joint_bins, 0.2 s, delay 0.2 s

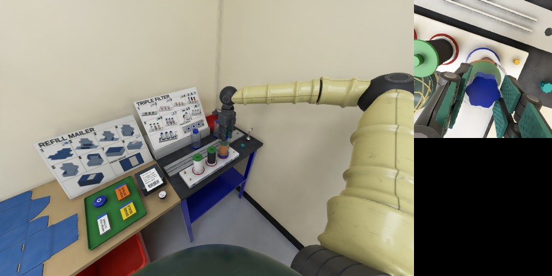R joints 123 54 56 111 105 77 26, 692 -295 987, 0 0 -100, 39 -92 0, 38. Torso joints 606. Base. Head -16 39. Camera 132 -24 1466, 75 -22 -63, -28 -96 0

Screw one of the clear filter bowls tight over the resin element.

133 126 120 128 131 124 205 60 128 128 128 128 128 128
